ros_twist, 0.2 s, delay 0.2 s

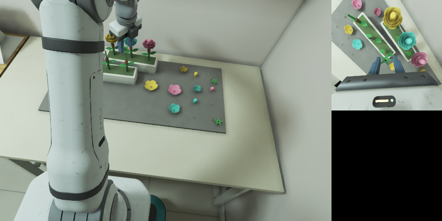R 632 39 193, 8 12 -99, 82 -57 0, 35. Base. Camera 13 -130 738, 54 -2 -84, 9 -99 8

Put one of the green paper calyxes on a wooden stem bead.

twist: {linear: {x: 0.000, y: 0.001, z: -0.026}, angular: {x: 0.01, y: 0.05, z: -0.02}}
gripper: {position: 0.033}
cmd_vel: {linear: {x: 0.000, y: 0.000}, angular: {z: 0.00}}
